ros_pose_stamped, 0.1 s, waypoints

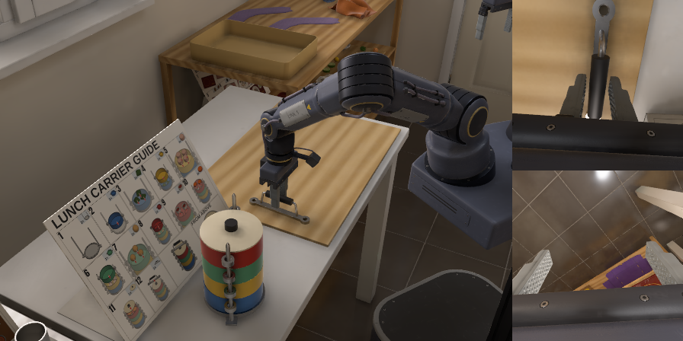R 403 -305 279, 0 0 -100, 0 100 0, 110. L 265 525 50, 0 0 -100, -50 86 0, 26. Base. Camera -680 1099 918, 72 -39 -58, -48 -88 -1
right_pose: {position: {x: 0.4027, y: -0.3054, z: 0.2786}, orientation: {x: 0.000, y: -1.000, z: 0.000, w: 0.001}}
right_gripper: {position: 0.1100}
left_pose: {position: {x: 0.2654, y: 0.5253, z: 0.0501}, orientation: {x: 0.262, y: -0.965, z: 0.002, w: 0.001}}
left_gripper: {position: 0.0260}
base: {forward: 0.0000, left: 0.0000, turn_left: 0.000}

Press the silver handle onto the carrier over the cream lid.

right_pose: {position: {x: 0.4027, y: -0.3053, z: 0.2786}, orientation: {x: 0.000, y: -1.000, z: 0.000, w: 0.001}}
left_pose: {position: {x: 0.2651, y: 0.5250, z: 0.0510}, orientation: {x: 0.255, y: -0.967, z: 0.001, w: 0.000}}
left_gripper: {position: 0.0070}
base: {forward: -0.0001, left: 0.0002, turn_left: 0.000}
